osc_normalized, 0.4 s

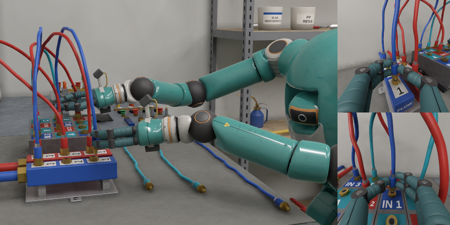R 801 -179 144, 99 -1 -16, 0 -100 10, 8, tips 0 -15 144, 12 11 146, -12 10 147. L 741 147 129, 93 -35 -13, -37 -92 -11, 9, tips 0 15 144, 12 -11 146, -12 -10 146. Base. Camera 866 1157 395, -27 -94 -20, -96 27 0

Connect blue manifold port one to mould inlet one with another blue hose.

[0.036, 0.000, -0.052, -0.006, -0.002, 0.001, 1.00, 0.000, 0.000, 0.000, 0.000, 0.000, 0.000, 0.000, 0.000, 0.000, 0.029, -0.012, -0.052, 0.000, 0.000, 0.000, 1.00, 0.000, 0.000, 0.000, 0.000, 0.000, 0.000, 0.000, 0.000, 0.000, 0.000, 0.000, 0.000]
